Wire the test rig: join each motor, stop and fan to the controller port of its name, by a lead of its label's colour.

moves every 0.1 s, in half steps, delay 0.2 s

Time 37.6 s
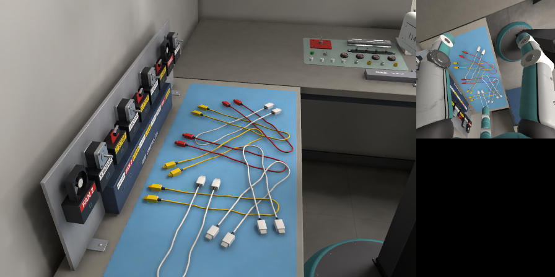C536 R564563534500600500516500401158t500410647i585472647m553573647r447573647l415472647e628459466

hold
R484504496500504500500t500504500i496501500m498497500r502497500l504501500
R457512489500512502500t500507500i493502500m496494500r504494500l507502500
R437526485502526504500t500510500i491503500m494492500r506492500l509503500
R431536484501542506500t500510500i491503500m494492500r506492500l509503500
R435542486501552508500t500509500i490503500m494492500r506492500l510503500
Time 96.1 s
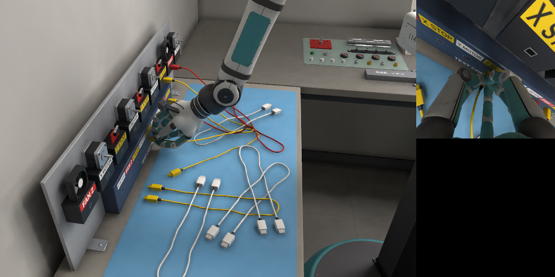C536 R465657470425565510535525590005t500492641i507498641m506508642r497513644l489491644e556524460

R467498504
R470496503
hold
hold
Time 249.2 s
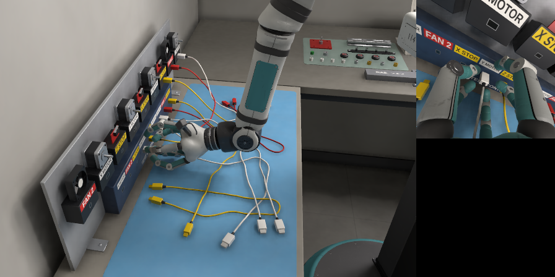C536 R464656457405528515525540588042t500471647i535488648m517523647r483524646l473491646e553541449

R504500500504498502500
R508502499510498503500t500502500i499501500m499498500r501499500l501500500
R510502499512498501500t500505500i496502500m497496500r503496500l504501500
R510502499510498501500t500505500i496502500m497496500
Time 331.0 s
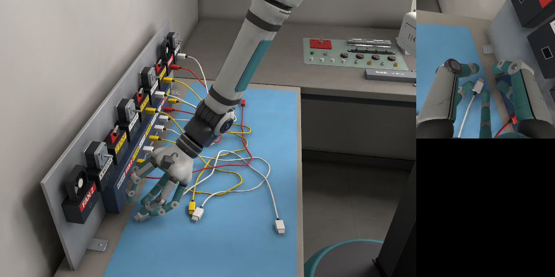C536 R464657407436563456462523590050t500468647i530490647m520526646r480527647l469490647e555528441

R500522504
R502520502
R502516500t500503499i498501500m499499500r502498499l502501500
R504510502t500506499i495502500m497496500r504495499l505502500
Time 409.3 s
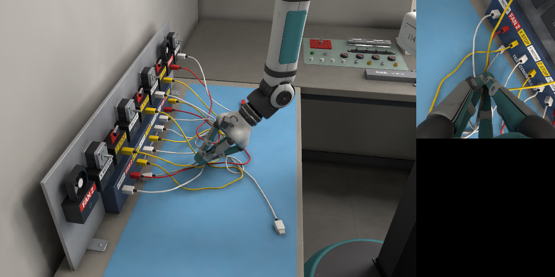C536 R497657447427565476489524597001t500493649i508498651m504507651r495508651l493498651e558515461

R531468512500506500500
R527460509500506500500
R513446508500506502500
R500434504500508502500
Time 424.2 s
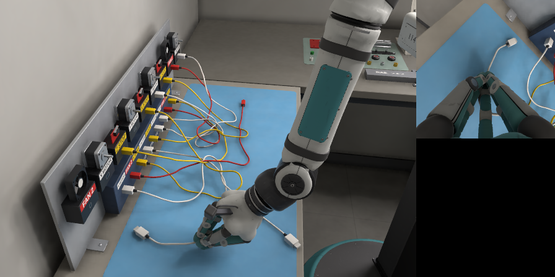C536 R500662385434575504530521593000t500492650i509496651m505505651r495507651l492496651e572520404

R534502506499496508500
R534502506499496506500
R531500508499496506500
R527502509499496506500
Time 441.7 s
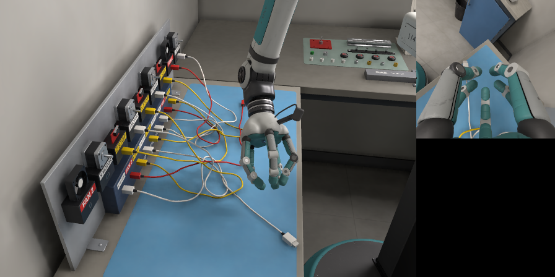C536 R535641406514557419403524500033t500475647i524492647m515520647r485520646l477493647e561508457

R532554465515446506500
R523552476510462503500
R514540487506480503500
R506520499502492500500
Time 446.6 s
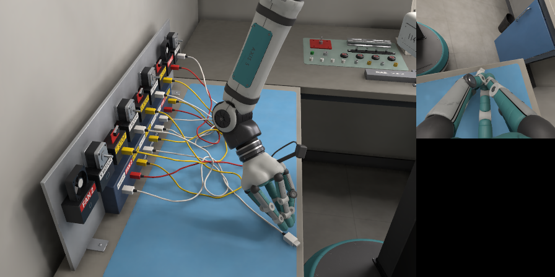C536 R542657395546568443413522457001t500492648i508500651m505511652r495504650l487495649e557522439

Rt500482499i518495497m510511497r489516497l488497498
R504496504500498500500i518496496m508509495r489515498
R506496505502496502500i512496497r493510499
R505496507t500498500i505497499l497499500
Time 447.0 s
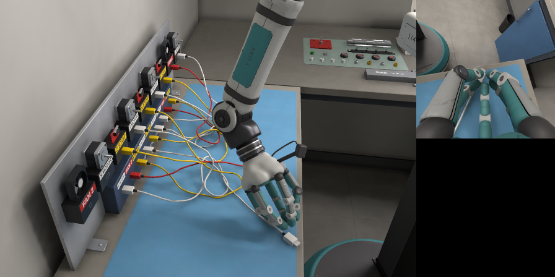C536 R543657396546568443413522456022t500478647i517497649m510515649r489513647l480494647e557522439

R505498507500496500500
R505498507500496500500t500501500r500501500
R506498505m501500500r501501500
R506498503502498500500i499499500l501500500
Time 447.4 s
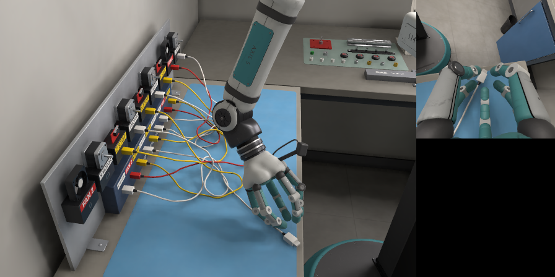C536 R544657397547569445414522454035t500473647i525493647m513520647r484520647l475492647e557521439

R504498502t500501500m501500500r501500500
hold
hold
hold
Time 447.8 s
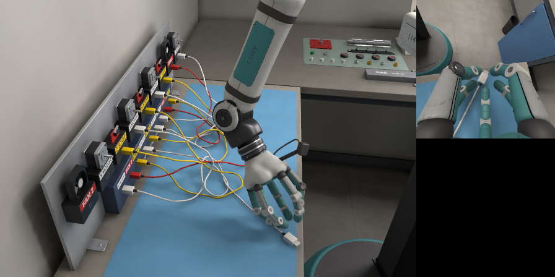C536 R544657397548570446415523453034t500475647i524492647m514520647r485520647l476492647e557521438

R501510492
R502524482
R504528486
R502524496
R502520500
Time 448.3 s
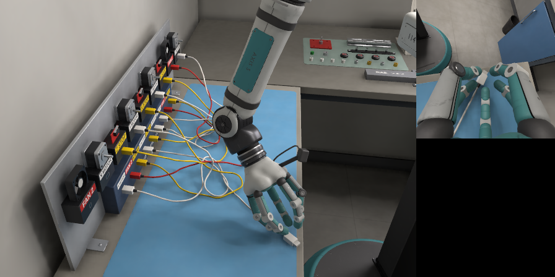C536 R544660395548569447415523453034t500475647i524492647m514520647r485520647l476492647e557524437

R502516502t500502500i498501500m499498500r502498500l502501500
R500512504t500505500i494502500m497495500r504496500l505502500
R500508504t500508500i491503500m495493500r504494500l507503500
R502506504t500505500i494502500m497495500r501496501l503503501
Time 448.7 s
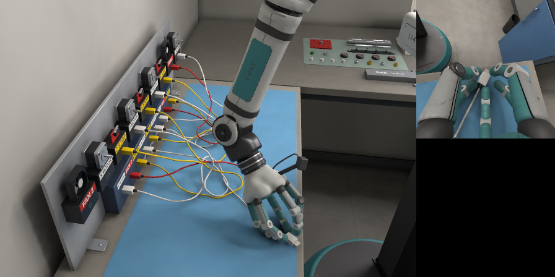C536 R544665394548569446415523453031t500476647i523493647m514519647r487519646l478492646e556528436

R502506504t500505500i494502499m496495499r501496500l503503500
Rt500501500i498500499m499498499r499499500l499502500
R502504504t500506497i490503495m494492495r503492496l507505496
R500504504t500506497
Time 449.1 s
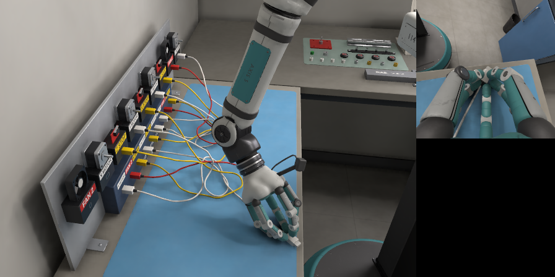C536 R544666395548570446415522453016t500483647i515495647m510513647r493514646l486493646e556529437

R500504504t500506497i491503496m495493496r503493497l506504497
Rt500502499i496501498m497497498r501497499l502503499
hold
R502498502t500502499i497502498r500497498
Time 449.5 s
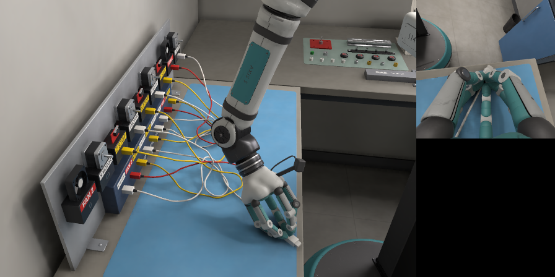C536 R543666395548570447415523453008t500487645i509496644m507509644r495510644l490495644e555530437

R502492502
R498484502m497497498
R494476503
R485474504
R477476507t500498502i504499502m502503502r497502502l496500502
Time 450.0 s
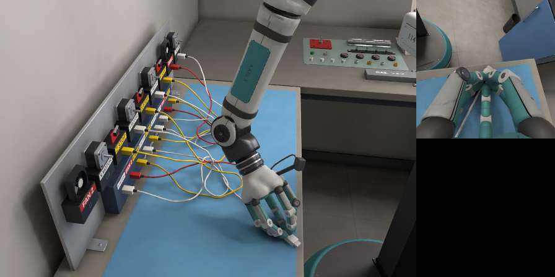C536 R543665395548570446415523453008t500487645i509496644m507509644r494510644l489496644e556529437

R471480507t500502499i497501498m498497498r501497498l503502498
R471486507i496502498m497496498r502496498l504502498
R483494504t500504498
hold
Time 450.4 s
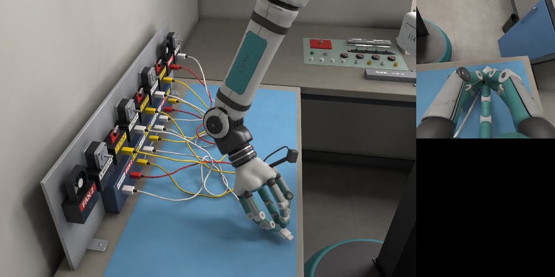C536 R538660396548570446415522453011t500486646i511496645m508510645r492511645l487496645e556527438

R502498502r502496498
Rt500498502i504499502m502502502r497503502l496499502
Rt500502499i496502498m497496498r502496498l503502498
Rt500503498l504502498
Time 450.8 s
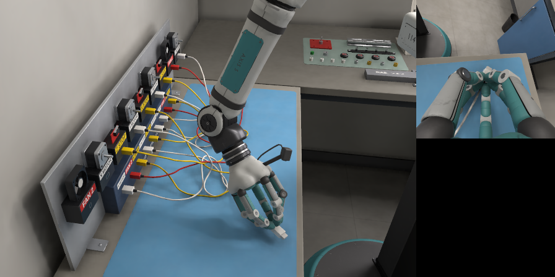C536 R536660396548569446415523453008t500488645i509497644m507509645r493510645l489496644e556528438

Rt500501499i500501500m499499499r500499500l500501500
Rt500499501i504499502m502502501r499501502l498500502
Ri502500502m501501501r498501502l497500502
R498498502t500503501i498501501m498497501r501498501l502501501
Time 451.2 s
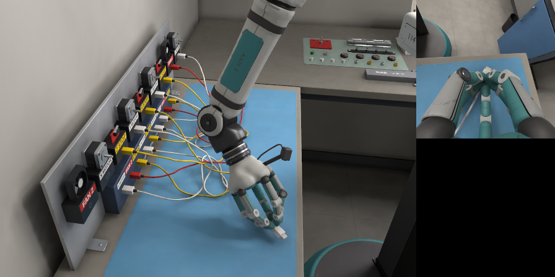C536 R536660397548570446415523453009t500487645i510497645m507510646r493511645l488495645e556527438

R494498501t500504500i496501500r503496500l504502500
R494498503t500505500i495502500m497496500r504495500l505502500
R494498503t500506500i494502501m496493501r504495499l505502500
R494498503i492502501m495493501r505493501l506502500
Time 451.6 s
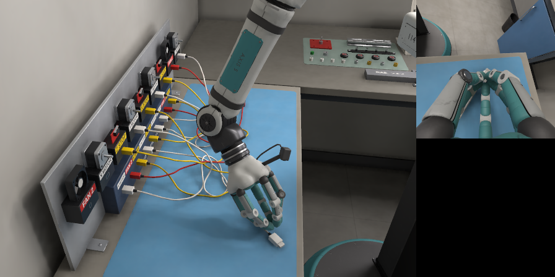C536 R535660396548570446415523453008t500488647i511497647m507510648r492510647l488496647e556528439

R494498503t500507499l508503501
R496498504t500507496i488504496m493489495r506492494l509503495
Rt500509495i487504495m492488494r507490494l510503493
Ri488504495m493489494r507491495l509503493
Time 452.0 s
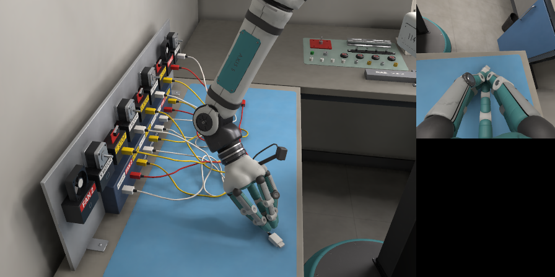C536 R533660397548570446415523453006t500489649i510497651m506509652r493509651l489497650e555529439

Rt500508496m492489494r507490496
Ri490504495m492489494l509503495
R504496500498502500500t500503497i495502497m495493496r504495496l504502496
R508494501498504500500t500492498i506498498m501503498r497504497l494499498
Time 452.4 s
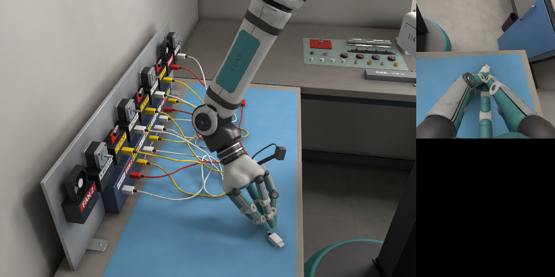C536 R533660397548570446415523453004t500490649i508498651m505509652r494508651l490497649e555529439

R510492503500506502500t500485498i516496497m507511496r491512496l487496498
R510490503500506502500t500486499i516496496m509514497r491512496l487497499
R510490501500506500500m507510497r493510498l490497500
R510492501500506500500t500497500i506498499
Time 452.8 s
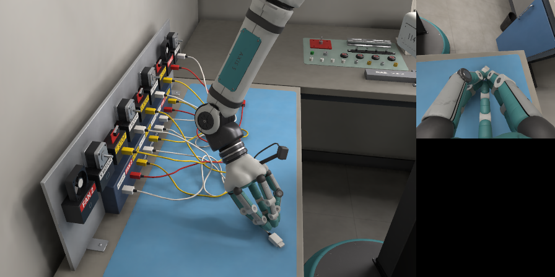C536 R534659397546569445413522456017t500480647i516495649m507512649r489512648l483494647e556526440

R510492501500506500500m502502499r499503500
R508492501500506500500r500501500
R506494501
R506496503500502500500
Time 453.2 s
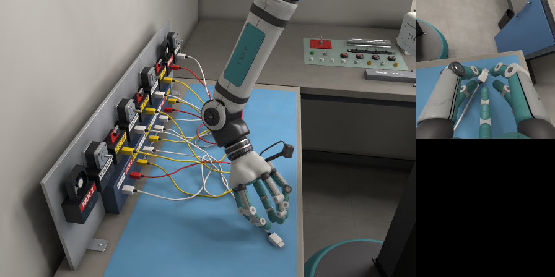C536 R536658397544569443411522459033t500474647i524493647m513520647r484520647l476492647e556524440

R504496502t500501500i499500500m501500500r501500500l501500500
hold
hold
hold
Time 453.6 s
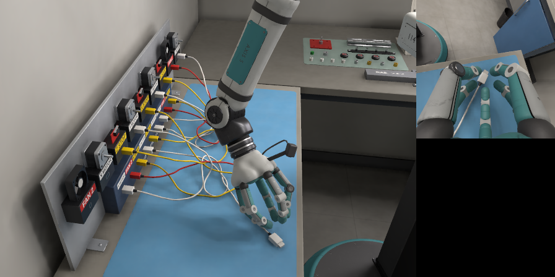C536 R536657397542570442411522461034t500475647i524493647m514520647r485520647l476492647e557523440

R503510490
R502522480500502500500
R502528484
R502524496
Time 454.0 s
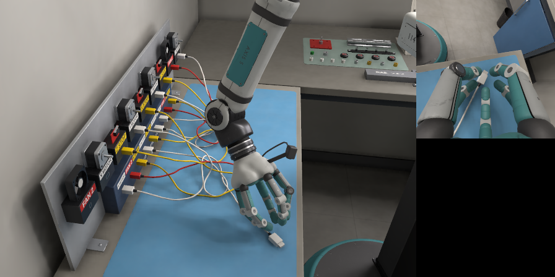C536 R537659395542570442411522461033t500475647i524493647m514520647r485520647l476492647e556524439

R502520502
R502516504t500502500i498500500m499498500r501499500l502501500
R502512504t500505500i494501500m497495500r503496500l506502500
R500508504t500508500r504493500
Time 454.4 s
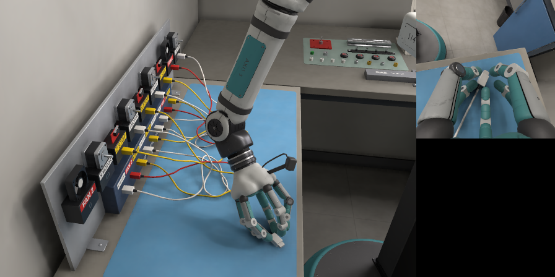C536 R536664393542570442410522462033t500475647i523493647m514520647r485520647l477492647e555529438

R500508504t500505500i494502499m496495499r501496500l504502500
R502506504t500505500i494502499m496495499r501496500l504503500
R502506504t500501499i498501499m499498499r499499500l500502500
R502506504t500507497i491503495m495492495r503492496l507505496
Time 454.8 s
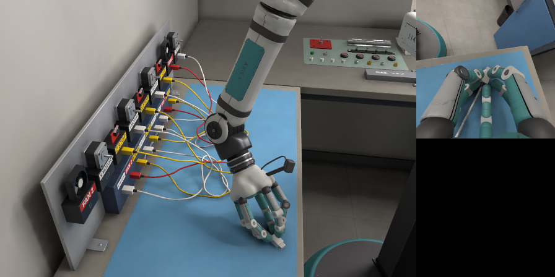C536 R536666394542570442410522462019t500482647i517494647m511515647r492515646l485492646e555531438

R502504504t500514492i481506488m489484488r509483489l516508489
R502504504t500520487i473509480m483477480r513477481l524511481
Rt500515490i480507486m486482485r511482486l520508485
Rt500510494i488504492m489487490r507488492l514507490
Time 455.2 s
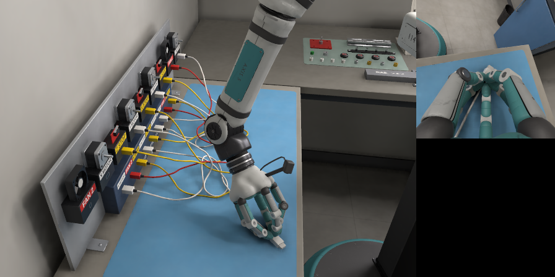C536 R536667395542570442410522462005t500489644i508497642m508509643r495508642l491495643e555532439

R504496502t500506497i494502497m493492494r504493496l509505494
R504492502t500502499i499500500m496496497r500498499l504503498
R502484502t500501500i502500501m498498499r499500500l501502499
R502476502
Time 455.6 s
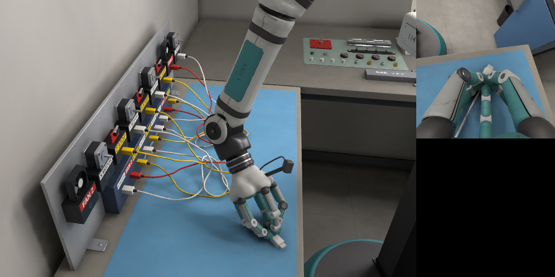C536 R536666395542570442410522462005t500489644i507497642m507509644r496508643l490495644e555532439

R500472502t500498502i505499504m500502502r496505503l495500502
R498474502t500502499i498501499m497497498r501498499l504502498
R498480502t500503498
R498486502t500499501i503499502m500501501r499501502l499500502
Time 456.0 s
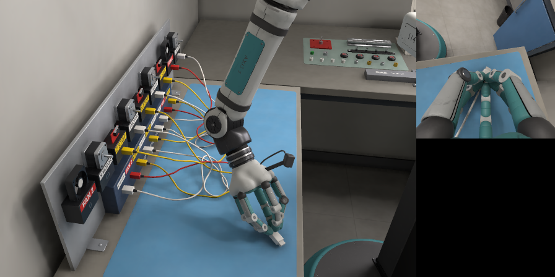C536 R535662395542570442410522462011t500486646i511497645m508511646r493511644l487496645e555528439

R500492502t500505498i494502497m496494496r503496498l505502497
Rt500513493i484505490m489485489r509487490l516505489
Rt500499501i503499502m501501501r499501502l498499501
hold
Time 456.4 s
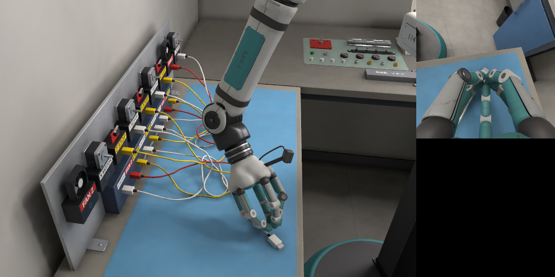C536 R535659395542570442410522462007t500488645i509497644m507509645r494509644l490497644e556526439

hold
hold
hold
R504496504502500502500t500499500i502499500m501501500r499501500l498500501
R506492505504500502500t500495500i505498500m503504500r497504500l495499501
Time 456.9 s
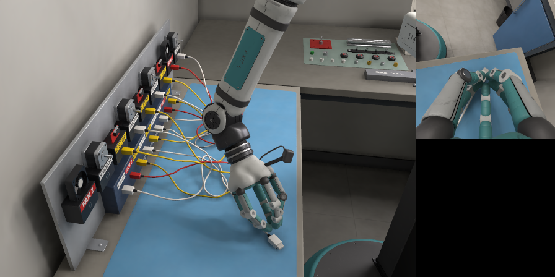C536 R535659395542570442410522462012t500486647i513496647m508511646r492511647l487496646e556526439

R506490505506500505500t500492500i508497500m505507500r495507500l492497500
R505492507506500505500t500490500i509497500m506508500r494508500l491497500
R507492507506500503500
R505490507506500503500
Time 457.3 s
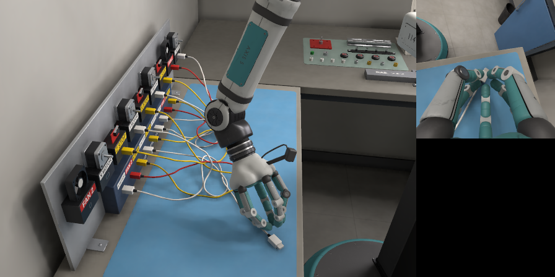C536 R535658396540572444410521463023t500480647i518494646m511516646r489516647l482494646e557523439

R506492505504498504500t500499500
R504494504
R504496504502500500500
hold
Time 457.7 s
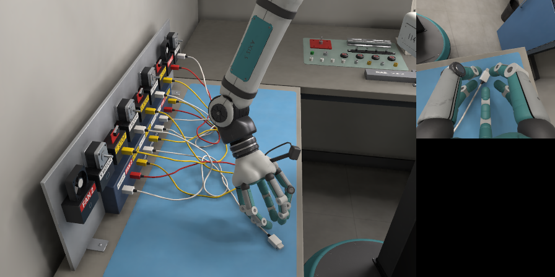C536 R536657396539575447409520463034t500475647i523492646m515520646r486520647l477492647e558519438

hold
R501504494
R500510486
R500514482500502502500
